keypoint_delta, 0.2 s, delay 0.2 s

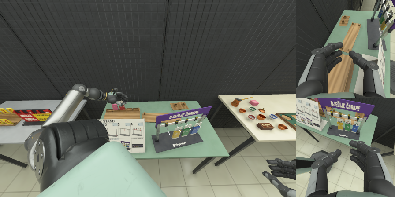R 428 412 88, -26 69 67, 89 -11 45, 21, tips 0 -20 145, 23 18 147, 0 18 146, -23 18 147. L -185 534 587, 72 59 36, 30 20 -93, 17, tips 0 18 145, 23 -16 146, 0 -17 146, -23 -16 147. Base. Head 44 41. Camera 892, 0 66 76, 100 0 0

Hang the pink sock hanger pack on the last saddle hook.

R501500500496501498504500502t500500500i500500500m500501501r500500500 L501500500501501496498499504t500500500i500500500m500500500r500500500 B487536476
